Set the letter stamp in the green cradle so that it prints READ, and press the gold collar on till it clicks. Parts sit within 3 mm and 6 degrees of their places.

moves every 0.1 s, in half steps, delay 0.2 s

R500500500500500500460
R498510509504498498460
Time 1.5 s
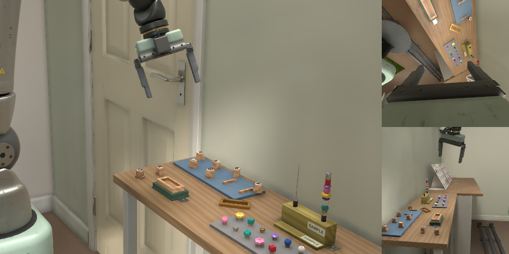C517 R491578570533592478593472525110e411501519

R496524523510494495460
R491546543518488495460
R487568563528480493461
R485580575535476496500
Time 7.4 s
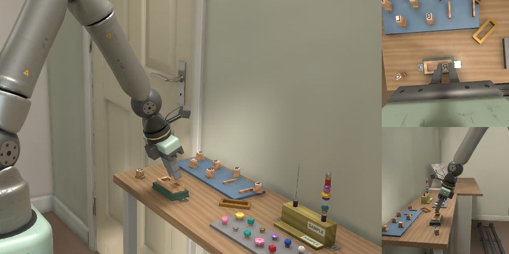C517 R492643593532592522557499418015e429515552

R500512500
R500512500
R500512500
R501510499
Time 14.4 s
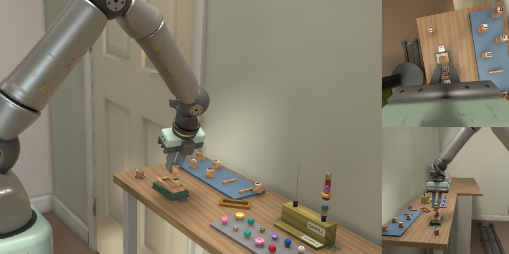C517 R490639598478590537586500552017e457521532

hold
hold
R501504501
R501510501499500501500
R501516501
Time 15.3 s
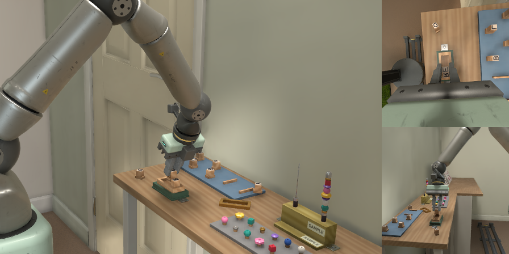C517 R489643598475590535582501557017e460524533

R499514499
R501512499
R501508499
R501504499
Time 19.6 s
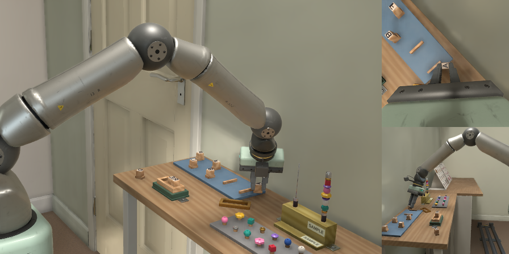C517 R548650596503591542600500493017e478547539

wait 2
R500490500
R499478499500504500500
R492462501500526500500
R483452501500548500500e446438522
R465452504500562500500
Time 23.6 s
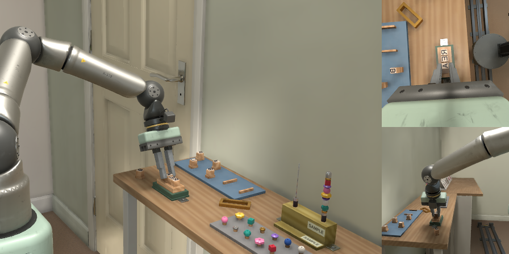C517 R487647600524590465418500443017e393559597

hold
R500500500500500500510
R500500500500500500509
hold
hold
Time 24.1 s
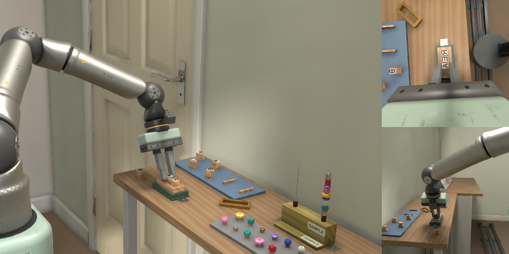C517 R488647600524590465418500443025e393559597

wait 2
R500490500
R500478500500496500506
R493470505500478500500
R488468511501460501500
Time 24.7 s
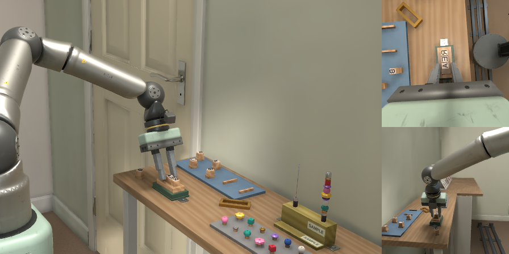C517 R488647600524590465418500443026e393559597

R480476517501446501500e467448468
R476486521501436501500e468446464
R472492526501432501500
R473494527501432501500
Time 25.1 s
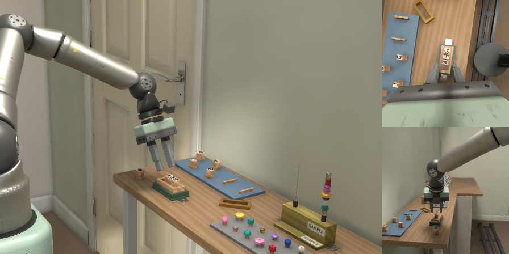C517 R485640602532591473436500423032e388550591

R472498529499434501500
R470500527499434501500
R472500526500434503500
R472500526500434503500
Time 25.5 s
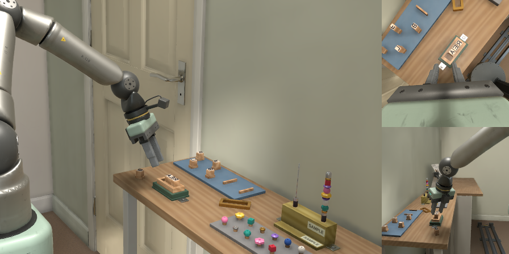C517 R479639608540591493483500402032e386536582

R472504526500432503500
R472506526500432503500
R473508524499434501500
R473512524499434501500
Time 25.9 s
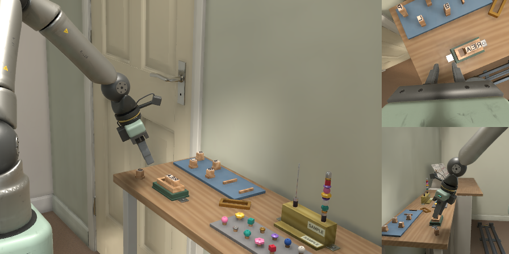C517 R472640614537592513534500406032e396523571

R479518521500436503500
R485522516500440503500
R489518509499456501500
R495512503500474500500
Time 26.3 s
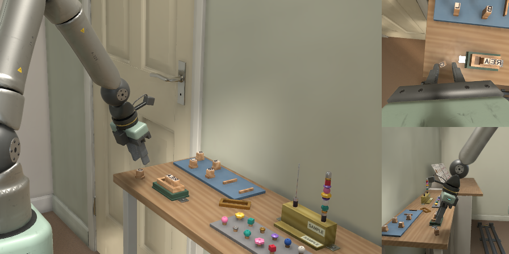C517 R467643619526592528575499433032e415517561

R496508502501488501500
R500504500
hold
R500500500
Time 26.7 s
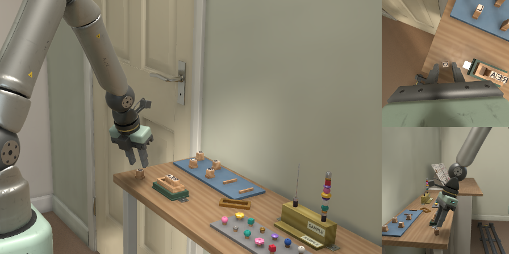C517 R466645620518593533588500452032e426517557

R500502500
R500512500
R500522500
R500528500
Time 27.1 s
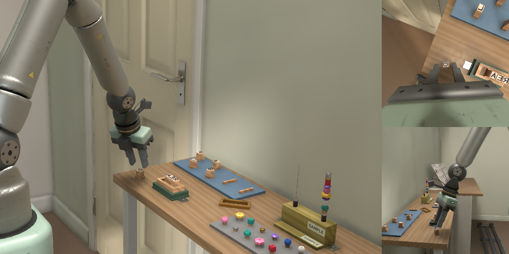C517 R466646620518593533588500452032e426517557

R499526501500500500492
R500520500
R500512500
R500504500
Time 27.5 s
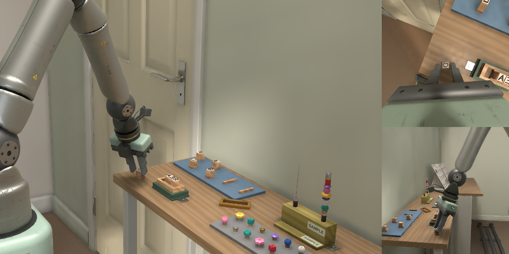C517 R466652620518593533588500452024e430520560

R500502500
R500500500500500500489
hold
hold
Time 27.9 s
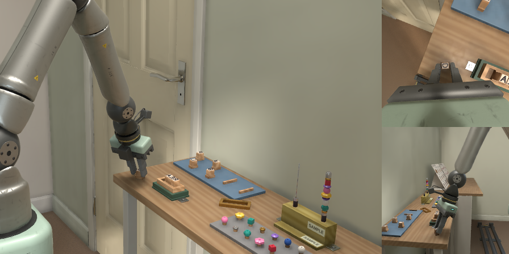C517 R466653620518593533588500452017e431521560

hold
R500500500500500500495
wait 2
R500492500
R500482500500502500500
R501472499499522499500
R503466497497544500500
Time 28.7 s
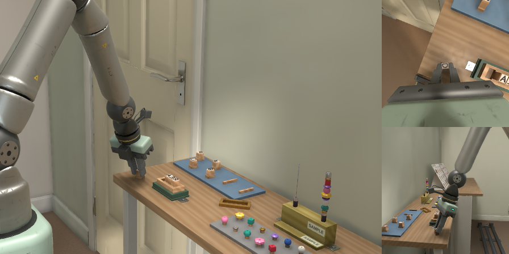C517 R466652620518593533588500452017e430520560

R503464497500558500500
R509464492500564500500
R515468489499566499500
R519472485499568499500
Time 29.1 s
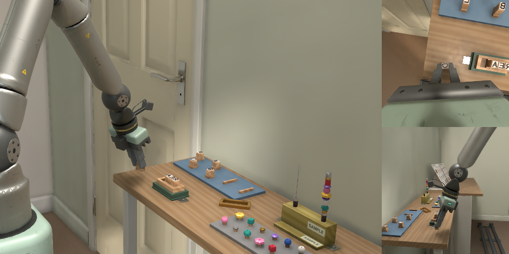C517 R466645619526593526571500430017e413518564

R524478482500568497500
R528484477500568497500
R530492476500566500500
R531496474500566500500
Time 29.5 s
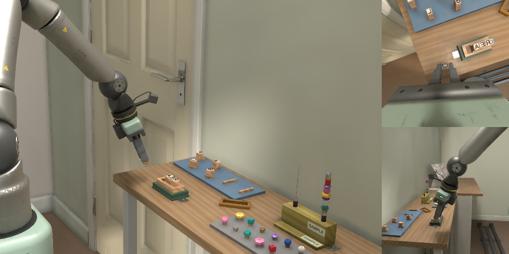C517 R470639616536593510528500404017e392525573

R531498474500568500500
R528500474500568500500
R530502473500566500500
R530504476500566500500
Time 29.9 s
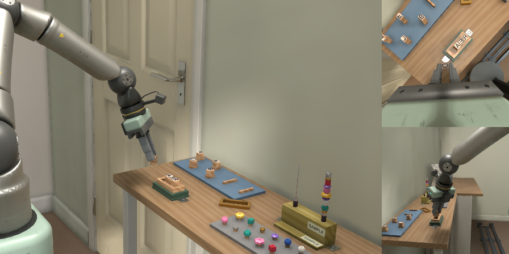C517 R476637611536593491477500403017e385536582

R528506477499562499500
R524508479499556499500
R516508485500542500500
R509508492501526501500
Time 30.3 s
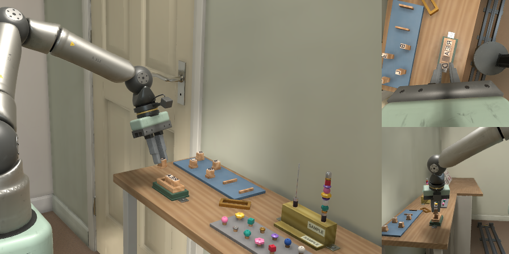C517 R483638605528593475433500426017e389548591

R504506496500512500500
hold
hold
hold
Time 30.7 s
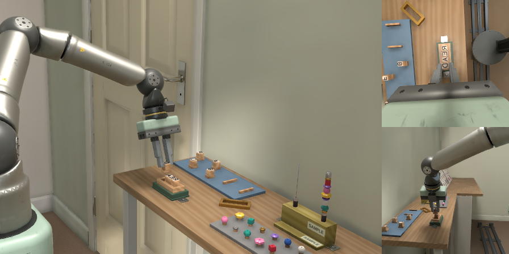C517 R485640603521593469418500443017e393553594

R501504501500502500500
R500510503
R499516501
R499518499
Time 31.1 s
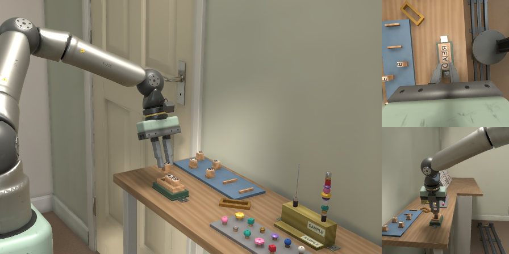C517 R485640603521593469418500443017e393553594

R501518499
R500518500
R499516501
R500514500
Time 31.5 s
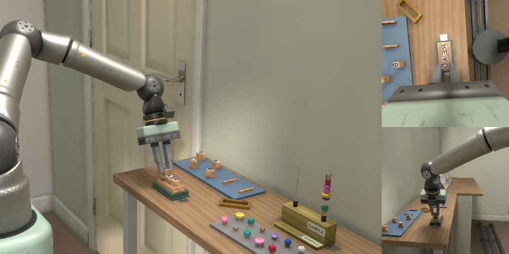C517 R485644603521593469418500443017e394555595

R500512500
R500508500
R500504500
hold
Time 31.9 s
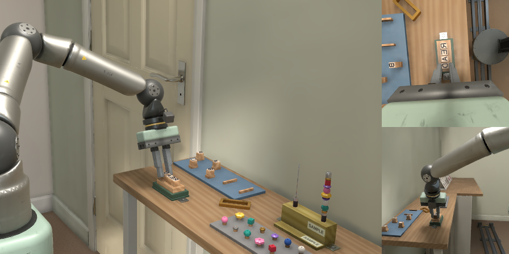C517 R485647603521593469418500443017e394556595

hold
R500500500500500500510
R500500500500500500509
hold
hold
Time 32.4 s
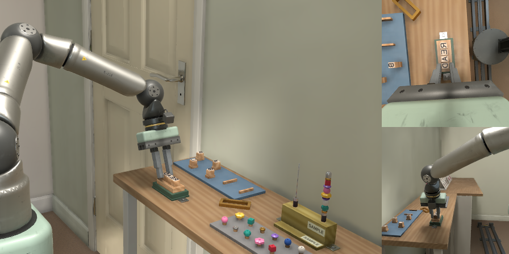C517 R485647603521593469418500443027e394556596

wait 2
R500490500
R503478500500496500540
R512468495500478500540
R523464489500460500540
